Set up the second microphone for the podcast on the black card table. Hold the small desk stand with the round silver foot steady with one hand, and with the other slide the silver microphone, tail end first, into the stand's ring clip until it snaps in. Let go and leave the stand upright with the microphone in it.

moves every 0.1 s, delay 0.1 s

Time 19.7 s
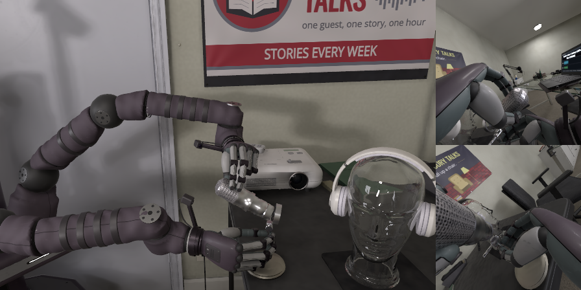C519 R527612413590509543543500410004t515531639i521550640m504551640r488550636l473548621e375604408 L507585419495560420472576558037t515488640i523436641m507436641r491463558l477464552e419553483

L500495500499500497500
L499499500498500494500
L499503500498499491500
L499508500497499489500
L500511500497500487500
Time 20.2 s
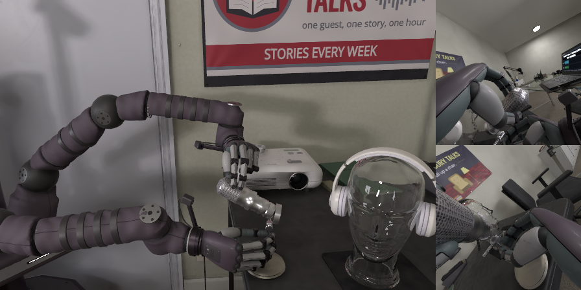C519 R527612413590509543543500410004t515531639i521550640m505551640r488550636l473548621e375604408 L508584418498559419476579557037t516488640i523436641m506436641r491463558l477464552e419553483

hold
L499504500
L498500500499500497500
Lt499474495
hold
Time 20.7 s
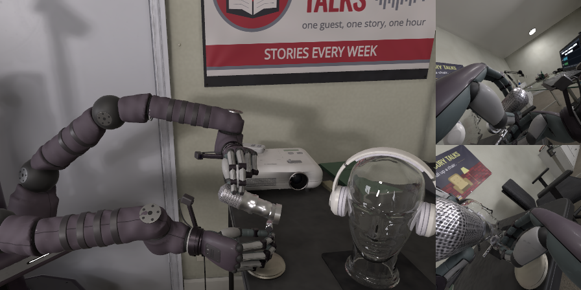C519 R527612413590509543543500410004t515531639i521550640m505551640r488550636l473548621e375604408 L509588418505556418485582555037t516488640i523436641m506436641r491463558l477464552e419554484

hold
hold
L501504500499501494500
L504509500497502489500
L509512499497501487500
L513511497497501490500
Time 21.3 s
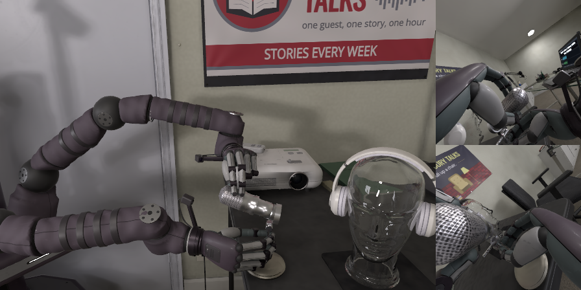C519 R527612413590509543543500410004t515532639i521550640m505551640r488550636l473548621e375604408 L509589418508555417490583554037t516488640i523436641m506436641r491463558l477464552e420555484

L515507496498500493500
L516506496499500495500
L514503497
L512502497
L507500498499500499500t498474495i499511496
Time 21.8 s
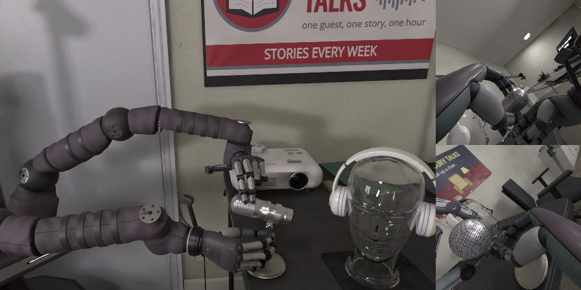C519 R527612413590509543543500410004t515531639i521550640m505551640r488550636l473548621e375604408 L517593417513552416499585553037t516488640i523436641m506436641r491463558l477464552e427565484

hold
hold
hold
hold
Lt499487499i499505499m500506498
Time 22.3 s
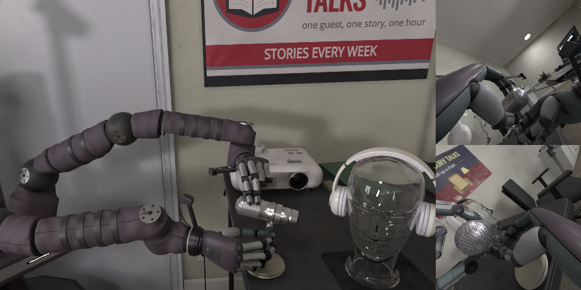C519 R527612413590509543543500410004t515532639i521550641m505551640r488550636l473548621e375604408 L518594417513552415500585552037t516488640i523436640m507436641r491463558l477464552e428567484

Lt501500500i500500501m500501500
Lt500502500i500498500m500498500
Lt500504500i500496500m500496500
Lt498508499i500487499m500486499r500502503l500501502
Lt498521499i500477500m500476500r500503507l501503506
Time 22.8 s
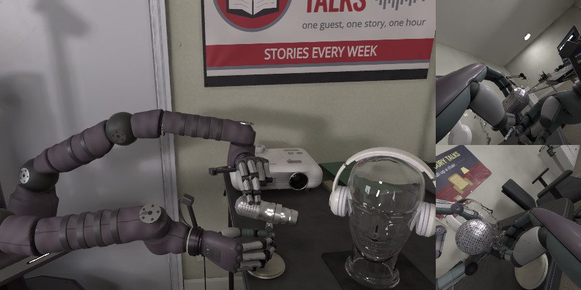C519 R527612414590509543543500410004t515531639i521550641m505551640r488550636l473548621e375604408 L518593417513552415500585552042t517492640i523434641m507434641r491463558l477464552e428567484

Lt499533497i500469500m500468500r500504508l501504507
Li500469500m500468500r500501507l500503507
Lt500513497r500501505
Ll500500503
Lt500499501r500501502
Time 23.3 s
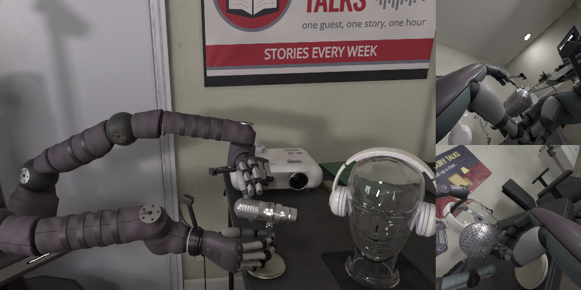C519 R527612414590509543543500410004t515531639i521550641m505551640r488550636l473548621e375604408 L518593417513552415500585552114t515526637i524393641m507392641r491467568l478469561e428567484

hold
Lr500500501
hold
hold
hold
hold
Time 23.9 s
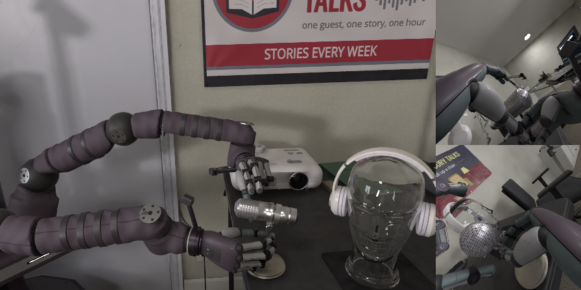C519 R527612413590509543543500410004t515531639i521550641m505551640r488550636l473548621e375604408 L518593417513552415500585552114t515524637i524391641m507390641r491468570l478468562e428567484

Rt503521492r500499500
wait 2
L498494504
L497488511
L496481518501498502500
L496476521503496504500
L497476517505492508500
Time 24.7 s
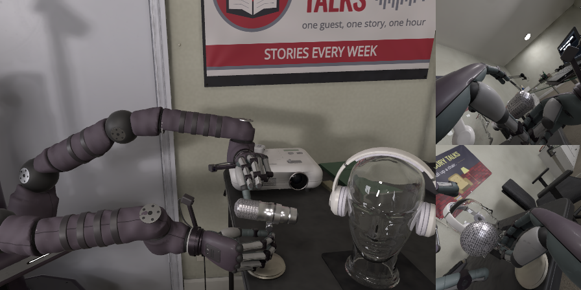C519 R527612413590509543543500410004t515532639i521550641m505551640r488550636l473548621e375604408 L518591420513552416499585552114t515524637i524391641m507390641r491468570l478468562e427565485

L498481510507489511500e481473497
L499486504507487514500e479473492
L499489500508485515500e478474490
L500490499508485515500
L500490499509484515500
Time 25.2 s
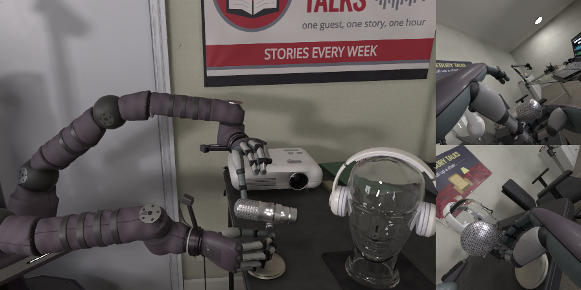C519 R527612413590509543543500410004t515532639i521550641m505551640r488550636l473548621e375604408 L518584424516561422477579557114t515524637i524391641m507390641r491468570l478468562e419553484

L500491499509485515500
L500490498509485514500
L500491498509484514500
L501491497509484514500
L501492496508484515500
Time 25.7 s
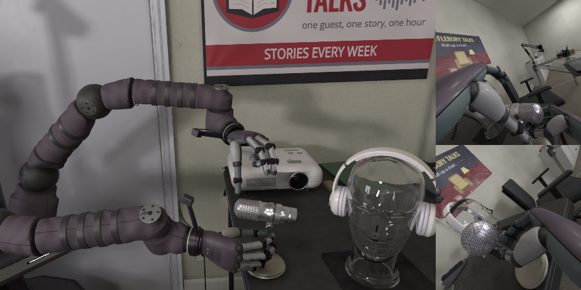C519 R527612413590509543543500410004t515532639i521550641m505551640r488550636l473548621e375604408 L519582424517573434449564558114t515524637i524391641m507390641r491468570l478468562e410545480

L502493495508485515500
L502495495508485515500
L502495494509484514500
L502496493509484514500
L502496492509484514500
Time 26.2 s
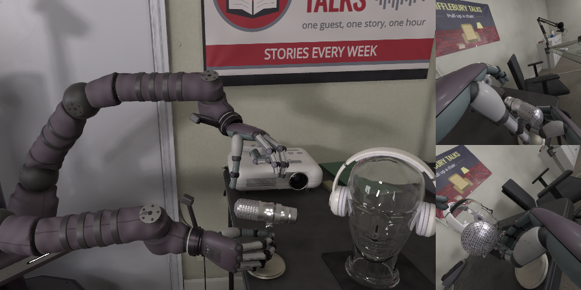C519 R527612413590509543543500410004t515532639i521550641m505551640r488550636l473548621e375604408 L520581423512583446425543550114t515524637i524391641m507390641r491468570l478468562e405543471

L503497493508484515500
L503497493508485515500
L503497493508485515500
L503498493508486514500
L502498494507487512500
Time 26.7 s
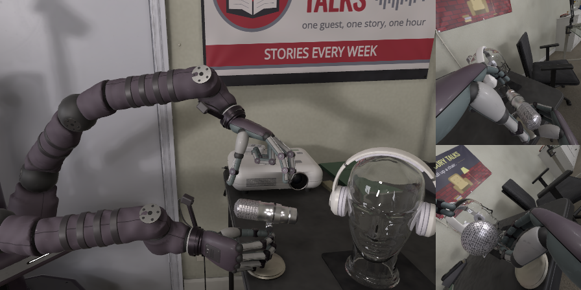C519 R527612413590509543543500410004t515532639i521550641m505551640r488550636l473548621e375604408 L521580421503591458408520535114t515524637i524391641m507390641r491468570l478468562e407550461

L501499496506489510500
L500499497504492507500
hold
hold
hold
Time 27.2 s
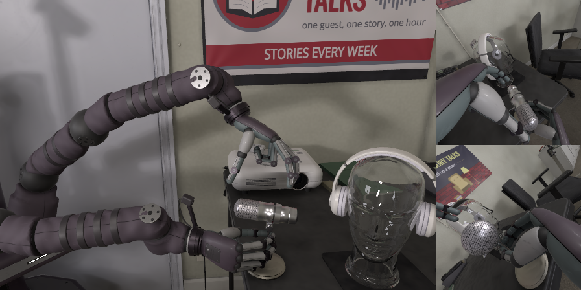C519 R527612413590509543543500410004t515532639i521550641m505551640r488550636l473548621e375604408 L522580419496594465403504522114t515524637i524391641m507390641r491468570l478468562e414559459

hold
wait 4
Li499500500m499506500
Li496500500m498532495
Li493500500m498560474
Li493500500m500564448
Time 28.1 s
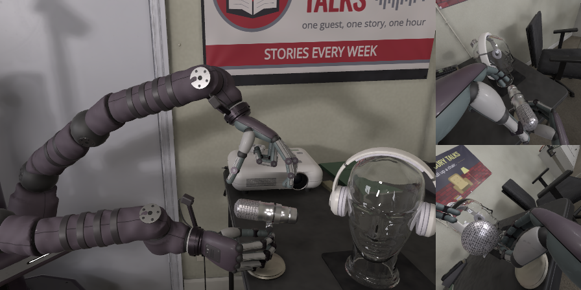C519 R527612413590509543543500410004t515532639i521550641m505551640r488550636l473548621e375604408 L522580419496594465402504522108t515524637i521391641m505411638r491468570l478468562e414559459

Lm502540452
hold
Lm501503491
Lm500501493
L498499500t500499501i500501500
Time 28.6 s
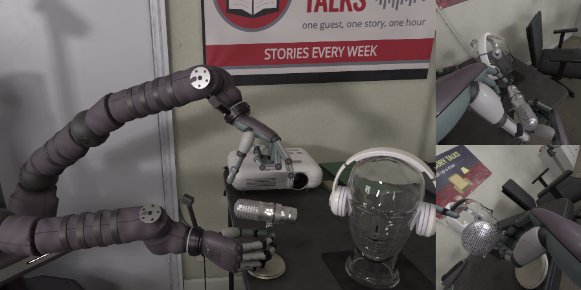C519 R527612413590509543543500410004t515532639i521550641m505551640r488550636l473548621e375604408 L522580419496594465402504522081t515524637i515391641m506465585r491468570l478468562e414559459

L498503498500498500500m500500496
L497508495500495500500
L495514492500493500500
L495518491500493500500
L496519492
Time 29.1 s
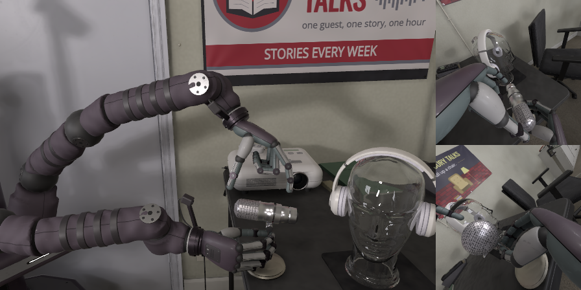C519 R527612413590509543543500410004t515532639i521550641m505551640r488550636l473548621e375604408 L522583418498594465401504516079t515523638i515392641m506465580r491468570l478468562e412558456

L497518493500497500500
L498512495e497506490
hold
Rt503520494i499487494m500492496
L498499500
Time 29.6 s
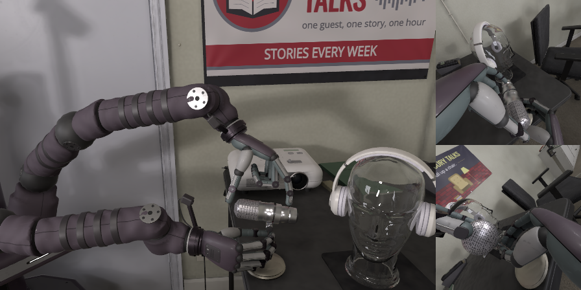C519 R527612413590509543543500410004t515532639i521550641m505551640r488550636l473548621e375604408 L521589415499593465401504513079t515523638i515392641m506465580r491468570l478468562e408558451

hold
hold
Rt504525490i498485492m500491495r500498500 L498502500t500491502i500510500
Rt505537483i497479488m500488493r500497499 L499505500501499501500i500512500
Rt506538482i497478488m500487493r500496499 L499505500t500492501i500511500
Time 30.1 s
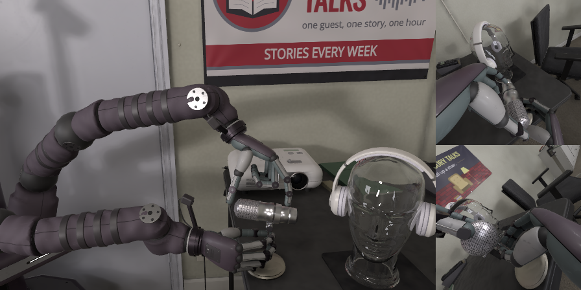C519 R527612413590509543543500410004t515532639i522550640m504551640r487550636l473548621e375604408 L521590415499594465401504513071t515518639i515398641m506465580r491468570l478468562e408559451

Rt506539481i497477487m501486493l500499500 L499504500t499500500
Ri497476487r501496499 Lt499492502i500508501m500500499
Rr501495498 Lt500473504i501526499m500500497r500499497l500499498
Lt501477504i500521500m500500496r500500496l500500497
R498498499 Lt500478502i500521499m500500496r500500496l500500497
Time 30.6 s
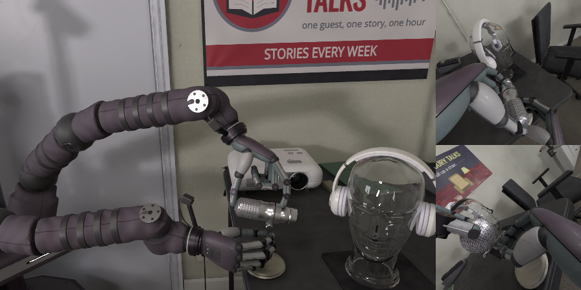C519 R527612414590509543543499410003t515532639i521550641m504551640r487550636l473547621e375604408 L521590415499594465401503512061t516513640i516408641m506465578r491467568l478468561e408559451

L499504500500500500500i500518499m500500496r500499496l500500497
L499505500t499478502i500519499m500500496r500499497l500499497
L498505500500500499500t499477502i500520498m500500496r500499497
Lt498498500i499497500m500500506r500501506l500501505
Lt498497499
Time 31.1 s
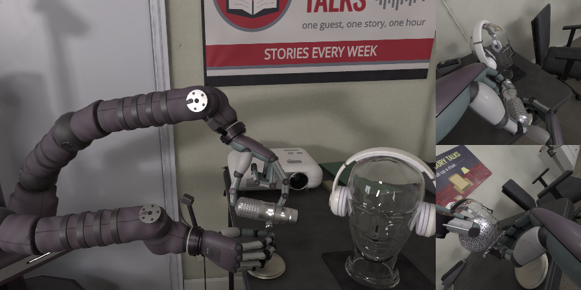C519 R527612414590509543543499410003t515532639i521550641m504551640r487550636l473547621e375604409 L521590415500594465401504512060t516512640i516408641m507465572r491466563l478467557e408559450

L499504500i499497499m500500507r500501506
Li499498500
Lt499496500
R498499500500500500500 L499498500500500500500
Lt499496501
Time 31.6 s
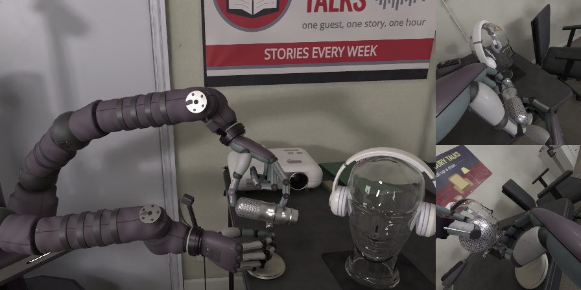C519 R527612413590509543543499410003t515533639i521550641m504551640r487550636l473547621e375603409 L521591415500594465401505512061t515511639i516404640m507465580r491468570l478469563e407558450

L499499500i499501500
Lt499496501i499501500
Li499502500
Lt499507500i499490500
L500499500t499509499i499488500
L500498500i500488500
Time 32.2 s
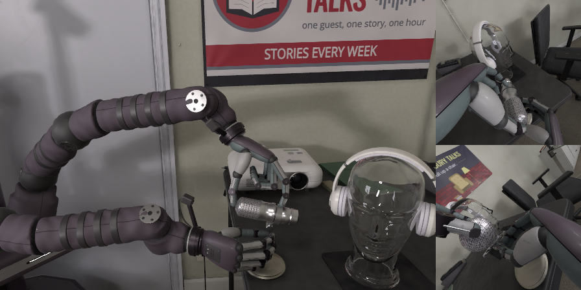C519 R527612413590510543543499410003t515533639i521550641m504551640r487550636l473547621e375603409 L521591415500594465401504512063t515512640i514403641m507465580r491468570l478469563e407558450

L501497499501500502500t501504499i501498500
L502497499501501504500t501502500i501502500
Rt505539481 L503499499501501506500i501503500
L503500500501501507500i500502500
L503500501501501506500
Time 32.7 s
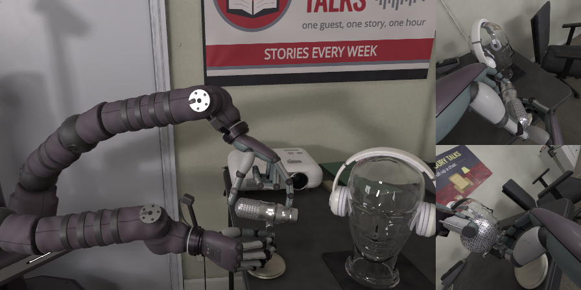C519 R527612414590510543543499410003t515532639i521550641m504551640r487549636l473547621e375603409 L522590415496594466401501513075t515521639i515395641m507465580r491468570l478469563e411561452

L502500502501501505500
hold
L499501501
L498502501
L497503500t500499500
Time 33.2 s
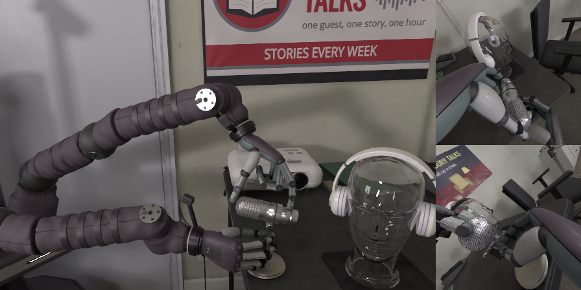C519 R527612414590510543543499410003t515532639i521550641m504551640r487549636l473547621e375603409 L523591416490594467401494514075t515521639i515395640m507465580r491468570l478469563e419567458

hold
Li500502500
hold
hold
hold
L497500500t500492501i500512501
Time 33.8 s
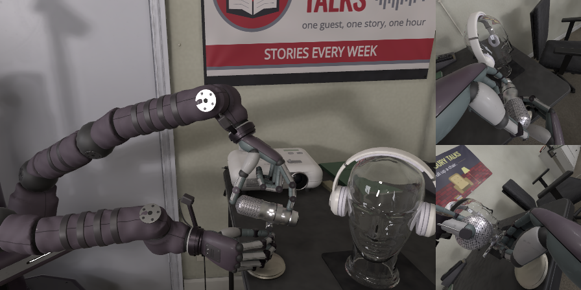C519 R527612414590510543543499410003t515532639i521550641m504551640r487549636l473547621e375603409 L523591416490594467401494514075t515520639i515395640m507465580r491468570l478469563e418566457

Rt504539481m500486492 L496500500
L495501500t500496501i500507501
L495503500t500501500i500507500
L496504500
L496505501
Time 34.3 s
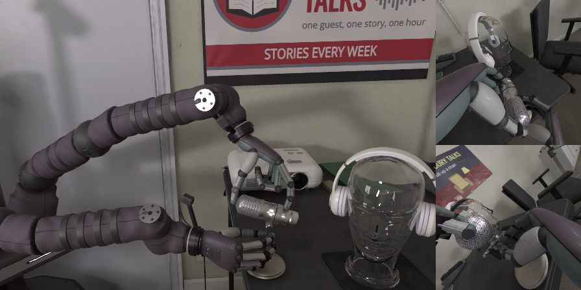C519 R527612414590510543543499410003t515532639i521550641m503551640r487549636l473547621e375603409 L522591416491594466401495514069t515516639i515399640m507465580r491468570l478469563e417565456

R498499500 L497505500t500490502i500511502
L497506500t500470504i500532500m500500497r500500497l500499498
Lt501450500i501551493m500500496r500500496l500500497
Lt501445498i502556489m500500496l500500497
Lt501446497m500500496r500499496l500500497
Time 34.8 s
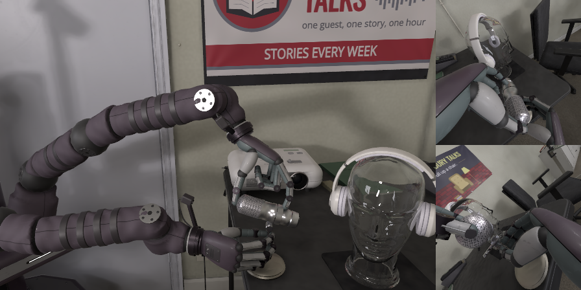C519 R527612414590510543543499410003t515532639i521550641m503551640r487549636l473547621e375603409 L522591416491594466401496514062t516511641i515402640m507465577r491468567l478468560e416564455

Li503555489m500500496l500499497
Li502550491m500500496r500499497l500499497
Lt501454497i502547492m500500496r500499497l500499497
L498509500t501457498i502545493m500500496r500499497l500499497
Lt500459499i501543494m500500496r500499497l500499497
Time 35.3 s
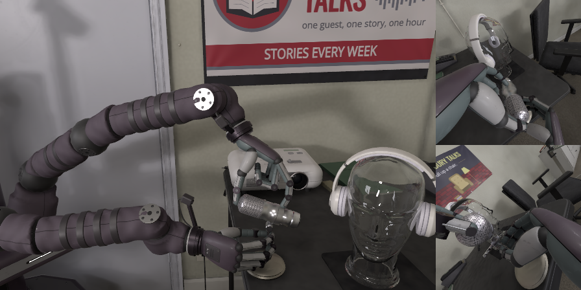C519 R527612414590510543543499410003t515532639i521550641m503551640r487549636l473547621e375603410 L522591416492594466401496514057t517508641i516405639m507465570r491466562l478467556e415564455

Lt500463500i501539496m500499497r500499497
R499499500500500500500 L499499500500500500500t500467501i501535497r500499497l499499498
Lt500467501i501535497m500498498r500499498l499499499
Lr500499499l499499499
Ll500499499
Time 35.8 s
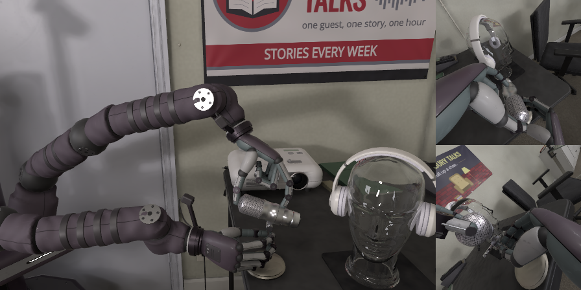C519 R527612414590510543543498410003t515532639i521550641m503551640r487549636l473547621e375603410 L522591416492594466401497514059t516509641i516406640m507463566r491465558l477465552e415564455

Lm500499500
Lt501467501i502533497
L497500500500500499500t501469501i501532497
Rt504538482i497476486r501496499 L495501501499500497500t501470501i501531497
L494502501499500495500t501469501i501532497
L493502501499500493500t501468501i501535496
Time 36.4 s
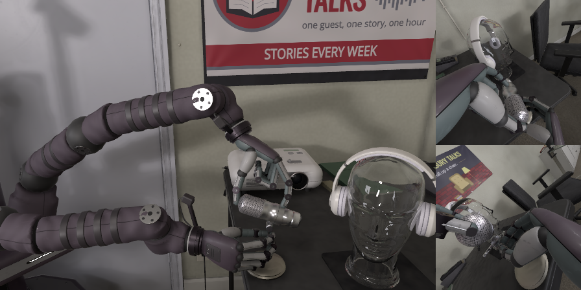C519 R527612414590510543543498410003t515532639i522550641m503550640r487549636l473547621e375603410 L522591416494594466401499514059t516508641i515405641m507462566r491464558l477465552e413562454

L493503501499500493500t501464499i502538494
L493503501499500493500t501462499i502540493
L494502501499500494500
Lt501464499i502540494
L497501501t501465499i501539494
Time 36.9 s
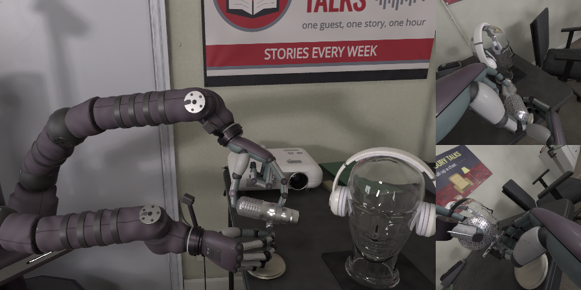C519 R527612413590510543543499410003t515532639i522550641m503550640r487549636l473547621e375603410 L520591416503593464401509514059t516508641i515405641m507462566r491464558l477465552e404556450

Lt501465500i501538495
Lt501466500
Li502537495
Lt500476501i501527498
Lt500493501i500508500
Lt500501500i500499500
Lt500503500i500496500
L499500500t500505500i500494500m500500501r500500501l500500501
Lt499515497i499485500m500502506r500502506l500502505
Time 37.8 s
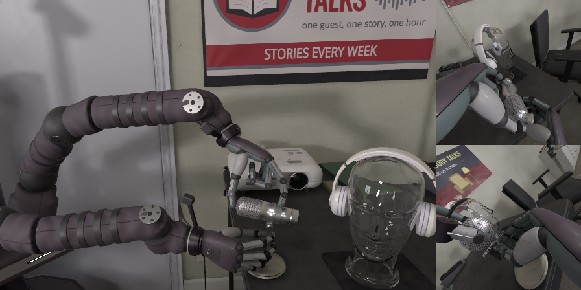C519 R527612414590510543543499410003t515532639i522550641m503550640r487549636l473547621e375603410 L520591416504593464401510514063t516510640i515402641m507462566r491464558l477465552e403555449

Lt499513497i499485499m500501507r500502506l501504507
Lm500501507r500502507l501503507
Li501500500m500501507r500502506l500501506
Lm500501506r500502506l500500504
Li500503501m500501505
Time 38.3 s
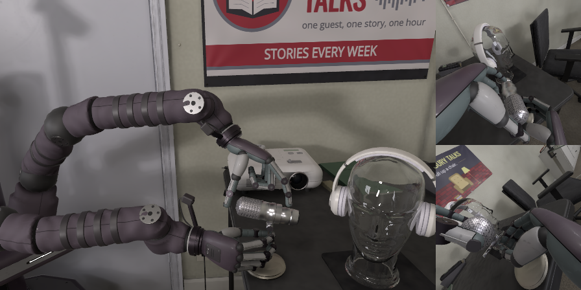C519 R527612413590510543543499410003t515532639i522550641m503550640r487549636l473547621e375603410 L520592416504593464401509514082t515524637i515388640m507464576r491467567l478468561e403555449

Li500502500r500500502
L498498500
hold
L498496501
L498489504
L498481508
L496473516
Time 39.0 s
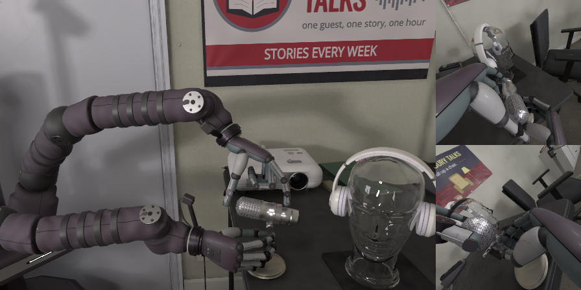C519 R527612413590510543543499410003t515532639i522550640m503550640r487549636l473547621e375603410 L520591416504593464401509514081t515524637i515391640m506465580r491468570l478468562e403554450

Ri496475486r501495498 L494470524
L490472535
L487476544e489479517
L485480547e488478517
L486483545
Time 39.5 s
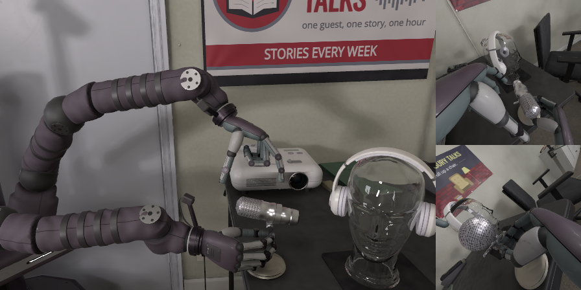C519 R527612414590510543543498410003t515532639i520550640m503551640r487549636l473547621e375603410 L517580427504593464401509514081t515524637i515391640m506465580r491468570l478468562e401548455

L488486537
L490489528
L494493517
hold
hold
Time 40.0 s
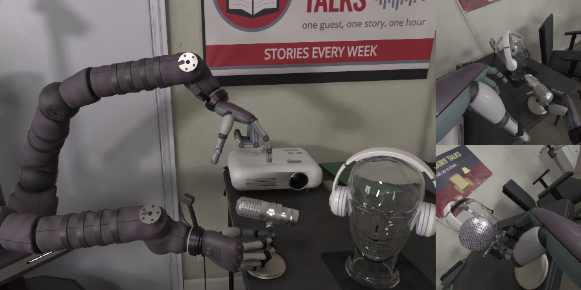C519 R527612414590510543543498410003t515532639i520550641m503551640r487549636l473547621e375603410 L513575442504593464401510514081t515524637i515391640m506465580r491468570l478468562e396541461

hold
Rt503537484i498476486m502487493r501496499
Rt501519494i499488494m501493497r500498499
Rt500499500i499500500m499500500r500501500
R497499500t500498500i499502500m499502500r500502500l500503500
Rt500496500i500504500m499504500r500505500l500505500
Rt500490500i500511500m500512500r500515500l501513500
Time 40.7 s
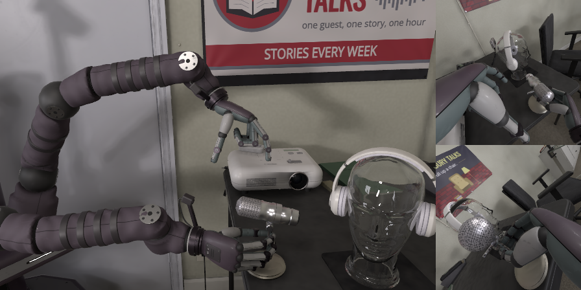C519 R527612413590510543543499410007t515530639i520551641m502552640r487550636l473548621e375603410 L513575442504593464401509514081t515524637i515391640m506465580r491468570l478468562e396541461

Rt500477499i500524499m501523500r500519499l500526500
Rt500481500i501520500m501519500
Rt500489500i501512500m501511500r500512500
Rt500499500i501502500l500506499
hold
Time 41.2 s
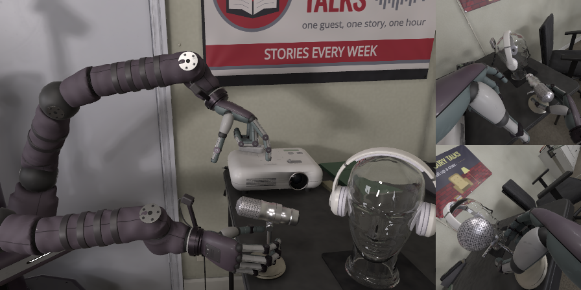C519 R527612413590510543543499410051t515508639i521575641m503574640r487571636l473575621e375603409 L513575442504593464401509514081t515524637i515391640m506465580r491468570l478468562e396541461

hold
hold
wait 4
R493495498
R485495495e490496461
R476496489e484495444
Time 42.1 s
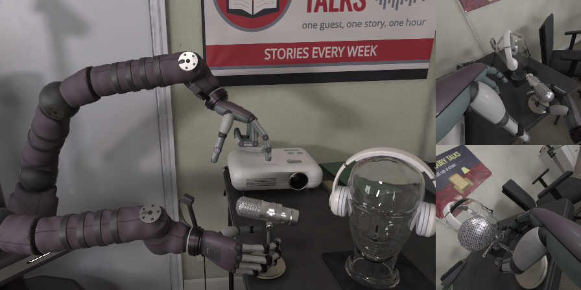C519 R527612414590510543543499410050t515510639i521574640m503575640r487575636l473578620e375603408 L513575442504593464401509514081t515524637i515391640m506465580r491468570l478468562e396541461

R466499485e477495435
R459499482e471495434
R453497481e465496435
R452495481
R458495483
